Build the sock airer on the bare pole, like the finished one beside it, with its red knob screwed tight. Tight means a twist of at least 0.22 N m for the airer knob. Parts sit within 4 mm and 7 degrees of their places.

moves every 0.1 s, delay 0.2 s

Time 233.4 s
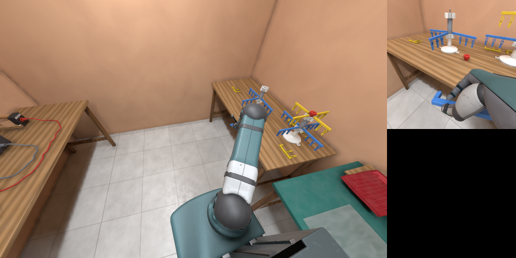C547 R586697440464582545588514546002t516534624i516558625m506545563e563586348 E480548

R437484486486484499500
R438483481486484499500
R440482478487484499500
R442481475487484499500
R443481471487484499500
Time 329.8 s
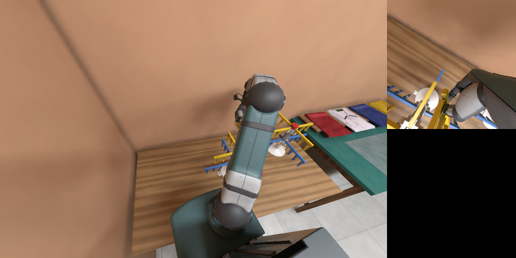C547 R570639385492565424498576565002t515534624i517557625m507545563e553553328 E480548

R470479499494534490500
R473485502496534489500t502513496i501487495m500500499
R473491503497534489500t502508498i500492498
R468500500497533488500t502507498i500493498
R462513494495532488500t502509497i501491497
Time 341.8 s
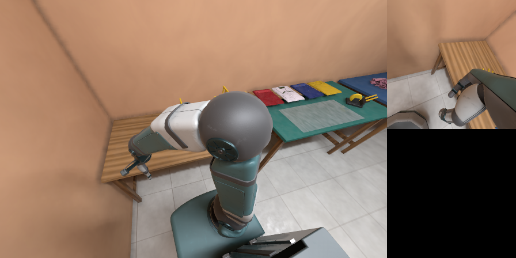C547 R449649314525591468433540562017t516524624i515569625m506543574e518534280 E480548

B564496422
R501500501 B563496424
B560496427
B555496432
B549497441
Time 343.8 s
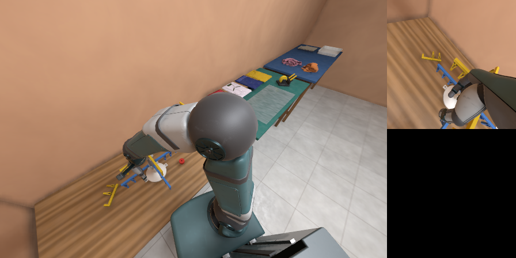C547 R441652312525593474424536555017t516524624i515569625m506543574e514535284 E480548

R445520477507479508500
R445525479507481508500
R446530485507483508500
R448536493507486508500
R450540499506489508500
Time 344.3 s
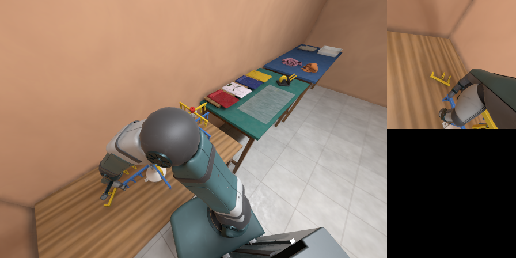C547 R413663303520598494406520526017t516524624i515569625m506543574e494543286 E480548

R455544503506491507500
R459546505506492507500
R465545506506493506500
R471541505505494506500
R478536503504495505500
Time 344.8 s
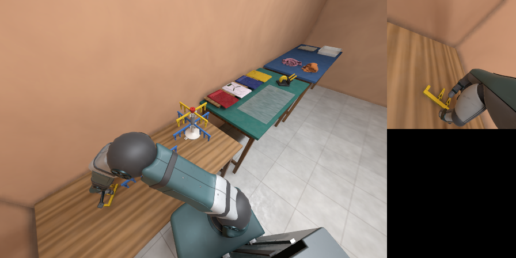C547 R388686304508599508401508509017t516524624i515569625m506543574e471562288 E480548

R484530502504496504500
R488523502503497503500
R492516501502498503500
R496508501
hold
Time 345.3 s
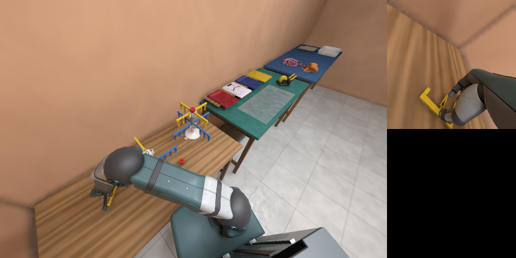C547 R378702306501599515400501502017t516524624i515569625m506543574e460579290 E480548

hold
R501500500
R501502500
R501511500
R501520500
R500524500
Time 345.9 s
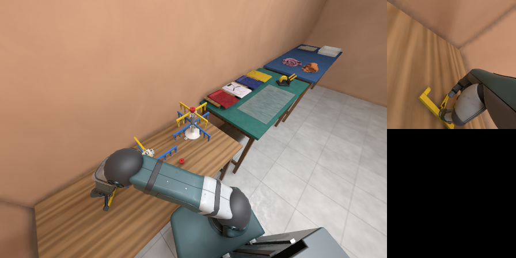C547 R377704306500599515400500501017t516524624i515569625m506543574e459581290 E480548

R500523500
R501517500
R500511500
R500507500
R500506500
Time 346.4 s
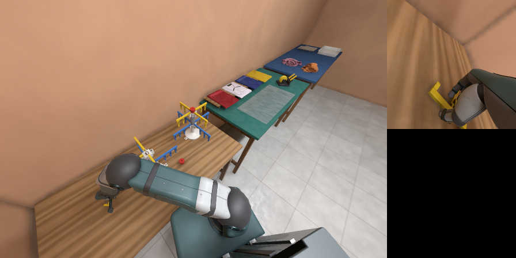C547 R378715306500599515400500501017t516524624i515569625m506543574e455589291 E480548

hold
hold
Rt500506499i501494499m500500499
Rt500511498i501489498m500500497
Rt501515497i502485497
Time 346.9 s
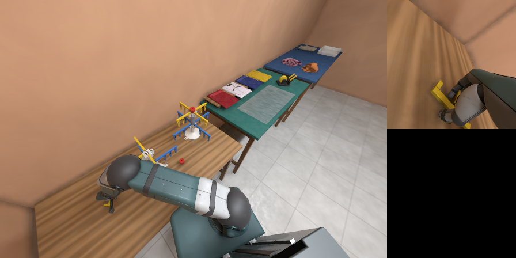C547 R377717306500599515400500501017t516524624i515569625m506543574e454591291 E480548

Rt501513497i502487496m500500497
Rt501510498i501490497m500500497
Rt501510497i501490497m500500497
Rt501508498i501492498m500500497
Rt501509497i502490497m500500497
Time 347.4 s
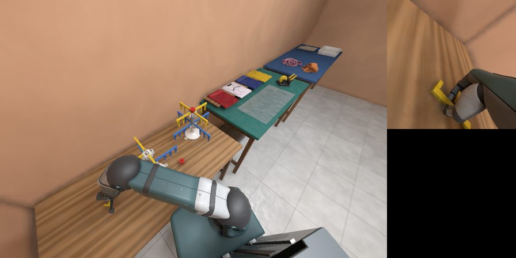C547 R378717306500599515400500501001t516535622i516559623m506543570e455591291 E480548

Rm500500497
R500500500t501512496i502488496m500500497
R500493500
R500483500t500509498i500491497m500501498
R499472502500500498500t500504499i499496499m500501498
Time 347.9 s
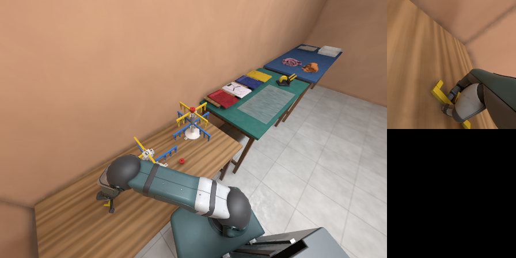C547 R378717306500599515400500501001t516535623i517559624m506543565e455591291 E480548

R498465507499502495500t500502500i499497500
R497458516496505489500m500501499
R498452523494507484500t501505499i501495498
R503445525493508481500t501507498i501493497
R508440524493508481500t501509497i501492497
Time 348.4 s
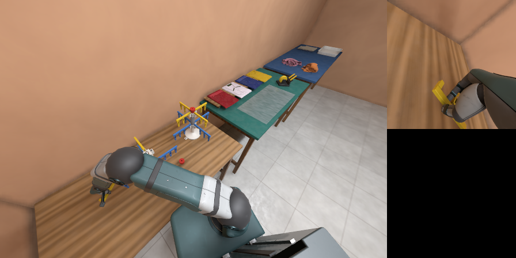C547 R377699310512599511401511505004t515534623i516559625m506545563e459581292 E480548

R512438522493508482500t501510497i501490497
R516439519494507483500t501512497i502489497
R519439516494507484500t501513496i502487496
R522440513494507485500t502514496i503486495
R524440511494506485500t502514495i503485494
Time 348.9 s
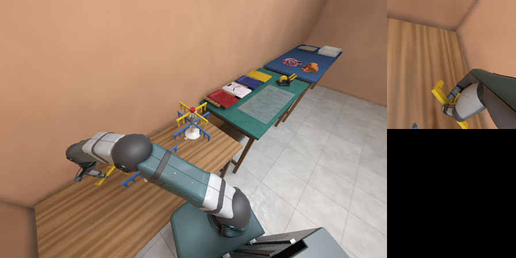C547 R384667321543590496411543516002t515535623i516559625m506545563e465573297 E480548

R526441509495506486500
R531444508494507485500
R537450507493508483500
R546466508491510478500
R555484508489512473500
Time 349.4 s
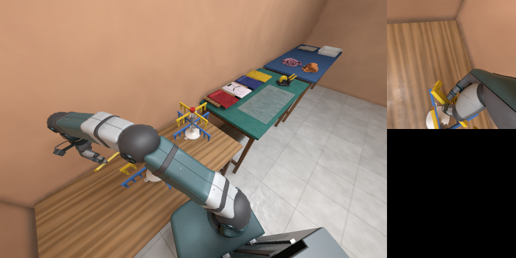C547 R399636325563575481428566520002t515535623i517559625m506545563e470567300 E480548

R561498506488513470500
R563506501488512470500
R562509495489511474500
R560509489491509478500
R553507486492507482500
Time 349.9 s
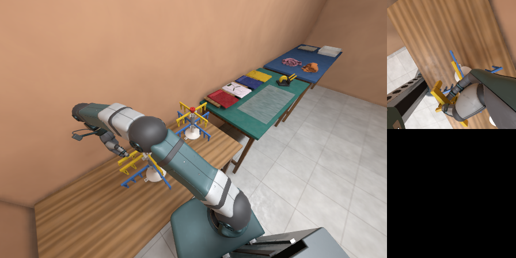C547 R431629327583532454472595515002t515535623i517559625m506545563e474567307 E480548

R545505486493506485500
R535504488495505488500
R525502490497503491500
R514501494498502495500
Rt503512496i500488496
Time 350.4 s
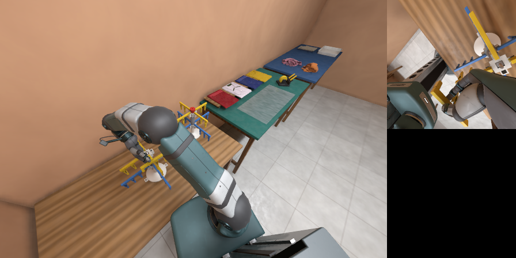C547 R455630321582502442501600505002t515535623i517559625m506545563e481560309 E480548

Rt503507498i500493498
Rt503505499i500495499
Rt502505499 B501500499
Rt501505499 B508500494
Rt500506499i501493498 B522500485
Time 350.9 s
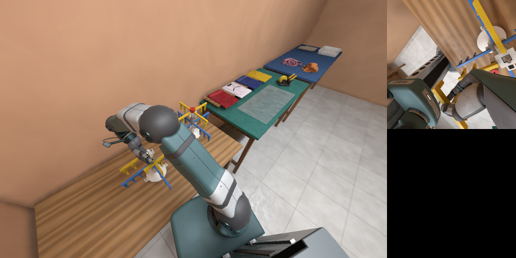C547 R458630320581499441504600504003t517535624i516560625m506545563e482559309 E480548

B537499478
B549499475
R500501502 B556499470
B557500467
B554500467
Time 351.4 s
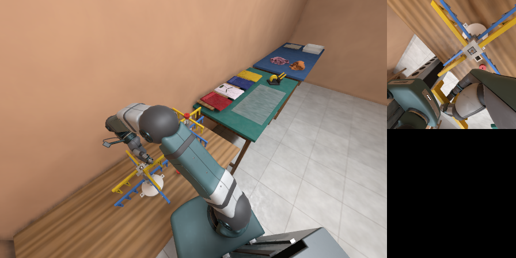C547 R458630320581499441504600504003t516535624i516560625m506545563e483559305 E480548

B546500471
B533501478
B518501488
hold
hold
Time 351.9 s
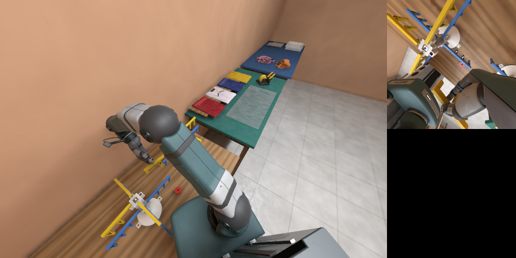C547 R458631320581499441504600504003t516535624i516560625m506545563e482559307 E480548

hold
hold
Rt500507498
hold
hold
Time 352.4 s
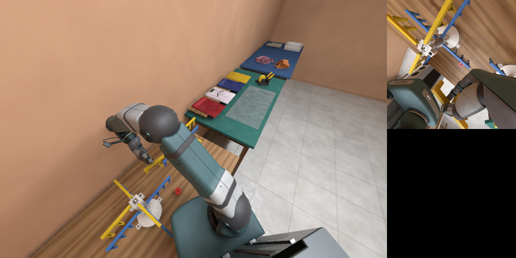C547 R458630320581499441504600504003t516535624i516560625m506545563e482559309 E480548

hold
R494507490501497500500 B500500500
R487514479502494501500
R483519471503491501500
R484520470503491501500
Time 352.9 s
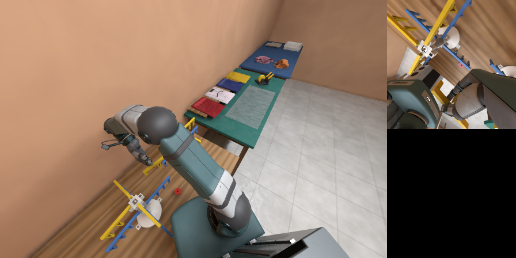C547 R456633317583500444504600505003t516535624i516560625m506545563e481559308 E480548

R488520474502492501500i501492497
R491519480502494501500t501509497i501490497
R495518490t501508498i501492498
R499515498t500507498i501493498
R501508502500500501500
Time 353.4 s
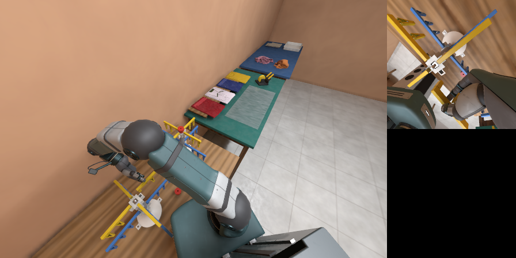C547 R449643304590503456501600509002t516535624i516559625m506545563e473563300 E480548

hold
hold
hold
R498502498
R496504496501499500500
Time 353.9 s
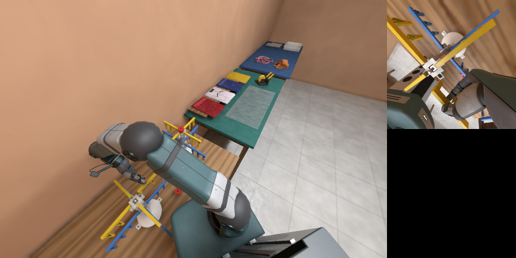C547 R449646304590504456500600509002t515535624i516559625m506545563e472564300 E480548

R495504495502499500500
R495504496
R499504497
R503504499
R504503500500500501500
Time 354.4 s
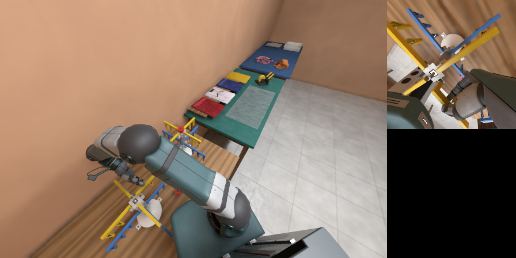C547 R447648302590505457500599511002t515535624i516559625m506545563e470566299 E480548

R503502500
R500503500
R498504501
R498504501
R500504500
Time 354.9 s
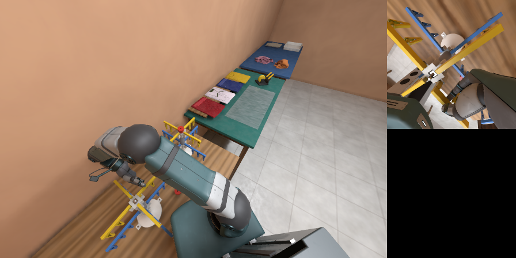C547 R448650302590505457499599511002t515535624i516559625m506545563e470566299 E480548

hold
hold
hold
R500503501
R500506501
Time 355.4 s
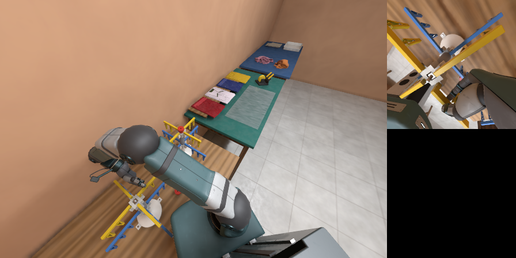C547 R448651302590505457499599511002t515535624i516559625m506545563e470567299 E480548

R500507501
R500506501
R500505501
R500505500
hold
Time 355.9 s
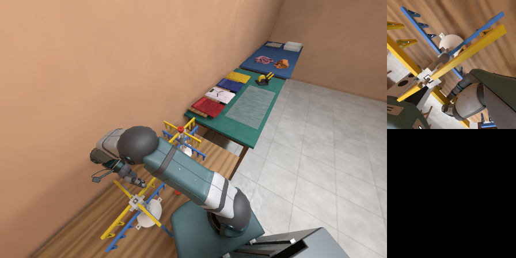C547 R448654302590505457499599511002t515535624i516559625m506545563e469568299 E480548

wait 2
Rt501503499i500496499
Rt501500500i500499500
Rt500498500i500502500
Rt500496500i500504500
Rt500493500i500507500m500500502
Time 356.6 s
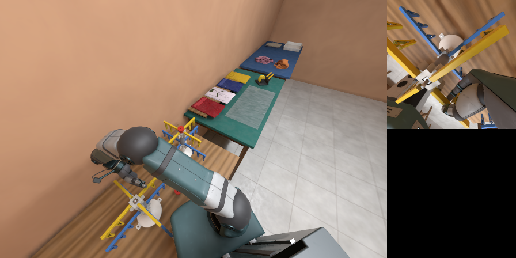C547 R447655302590505457499599511004t515534624i516560626m506545563e468569300 E480548

Ri499507500m500497504
Ri500503500m500499505
Ri500501500m500499508
hold
Rm500500505
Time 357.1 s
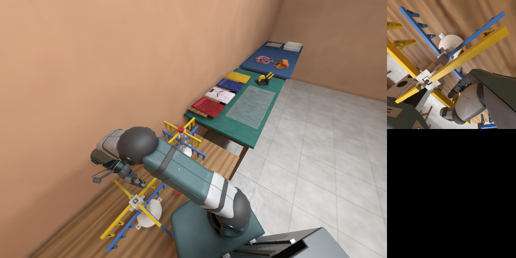C547 R447655302590505457499599511013t514527624i515568626m506543566e468569300 E480548

hold
Rm500500502
R496500502
R490499505500501500500
R484498510t501500500
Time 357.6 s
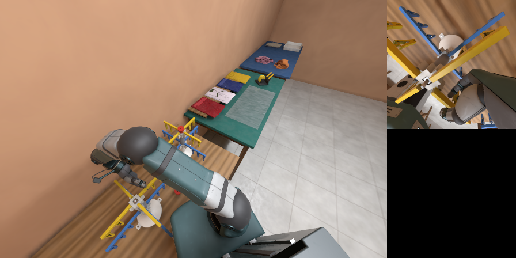C547 R447655302590505457499599511014t514527624i516568626m506543574e468569300 E480548

R480496515500502501500
R489489520502504505500
R508478527504507509500
R527470530505510513500
R540467531507512516500
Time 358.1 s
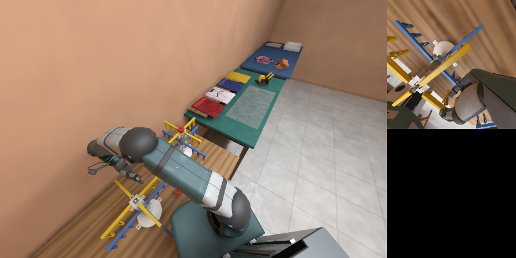C547 R441652310588511453495599513014t515527624i516568626m507543574e468573303 E480548

R548468527510513517500
R554470521511513518500
R557474514512513517500
R558479507513513516500
R554486501513512514500
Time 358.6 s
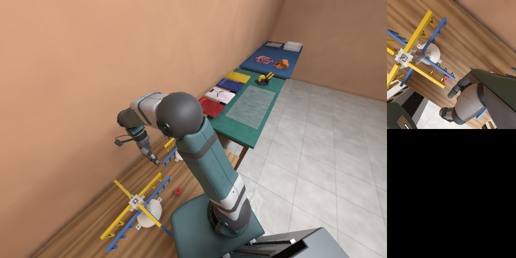C547 R464637324567543439471590533014t515527624i516568626m507543574e496546303 E480548

R548492496512511512500
R538497493511509509500
R528499492509507507500
R517500493506504504500
R507501496
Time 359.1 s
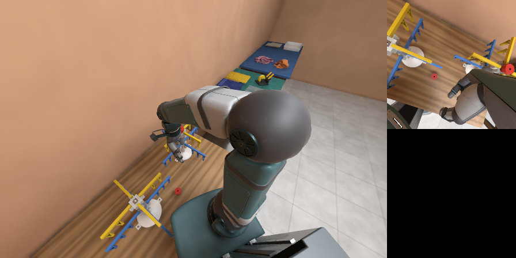C547 R489633325541569441462572558014t515527624i516568626m507543574e528533282 E480548

R500501499500500500500
hold
hold
hold
B500500501
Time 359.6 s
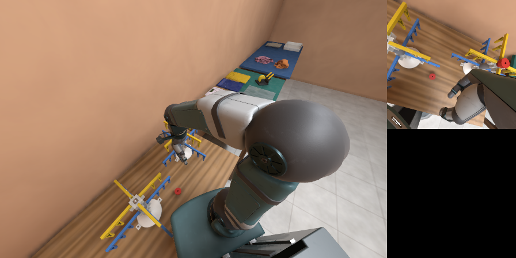C547 R492633324537572442462569561014t515527624i516568626m507543574e533532276 E480548

B496500507
B490500519
B482499534
B475499547
B469498557
